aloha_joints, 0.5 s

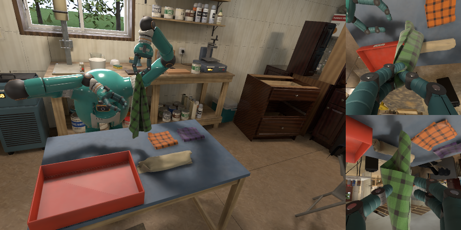R joints 130 64 -64 139 57 -66 -15, 451 50 232, 62 63 -46, -71 70 0, 35, tips 0 -27 146, 12 26 147, -12 25 147. L joints 165 63 -80 73 -63 106 129, 509 132 424, 31 -20 -93, 27 96 -11, 0, tips 0 0 145, 12 -5 148, -12 -5 147. Torso joints 321. Base. Camera 1376 -113 689, -79 40 -46, 40 91 11
[2.885, 1.098, -1.394, 1.269, -1.091, 1.852, 2.252, 0.00, 0.000, 0.000, 0.145, 0.012, -0.005, 0.148, -0.012, -0.005, 0.147, 2.268, 1.109, -1.117, 2.432, 0.995, -1.148, -0.265, 0.28, 0.000, -0.027, 0.146, 0.012, 0.026, 0.147, -0.012, 0.025, 0.147, 0.321, 0.000, 0.000, 0.000]

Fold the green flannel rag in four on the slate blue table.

[2.890, 1.104, -1.419, 1.273, -1.098, 1.827, 2.461, 0.00, 0.000, -0.022, 0.131, 0.012, 0.016, 0.137, -0.012, 0.013, 0.137, 2.367, 0.900, -1.173, 2.395, 0.938, -1.448, -0.023, 0.28, 0.000, -0.026, 0.146, 0.012, 0.026, 0.147, -0.012, 0.025, 0.147, 0.321, 0.000, 0.000, 0.000]
